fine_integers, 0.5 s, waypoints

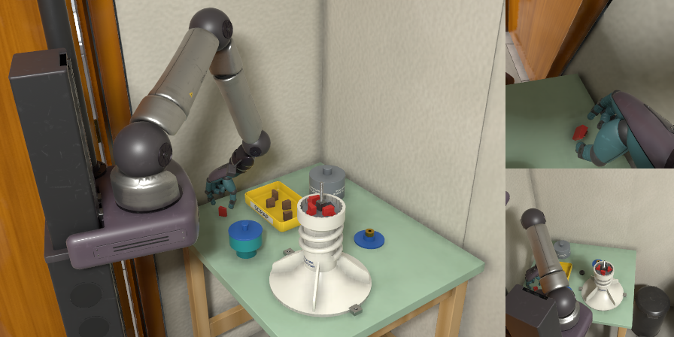R 285 343 685, 0 0 -100, -74 67 0, 27, tips 15 18 124, 15 75 125, 6 43 74, -10 40 66, -21 39 59. Base. Camera -4 -1044 1577, 24 84 -48, 96 -29 -4
28511,34302,68526,-12764,28695,-34,2665,1535,1777,12412,1530,7540,12546,580,4343,7419,-982,4032,6601,-2128,3891,5934,0,0,0

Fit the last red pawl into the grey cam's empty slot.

28451,34242,66800,-13848,28207,-37,1571,1544,2497,12415,1546,6674,12553,572,4349,7435,-999,4013,6529,-2099,3907,5857,-11,15,2
